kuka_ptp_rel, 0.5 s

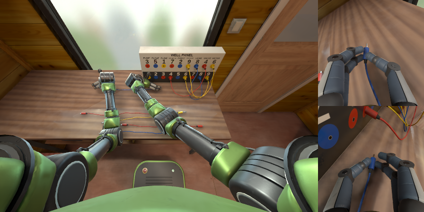R joints -36 49 47 -45 -77 165, 697 10 18, 13 -83 -55, -84 -38 38, 10, tips 0 -8 146, 12 25 147, -12 14 148. L joints 10 26 94 -16 -74 113, 683 464 55, 15 83 -54, 83 -40 -39, 3, tips 0 -4 141, 12 -24 147, -12 -23 150. Torso joints 445. Base. Head 0 56. Camera 106 2 638, 55 0 -83, 0 -100 0

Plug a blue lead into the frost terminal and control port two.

R: PTP_REL {A1 0.06, A2 -0.12, A3 0.38, A4 0.06, A5 -0.13, A6 -0.23}
R: GRIP(31.3)
R: SET_thumb({thumb_x 0.0, thumb_y -19.7, thumb_z 1.4})
R: SET_index({index_x 0.0, index_y 8.2, index_z 0.1})
R: SET_middle({middle_x 0.0, middle_y 15.8, middle_z 2.3})
L: GRIP(0.0)
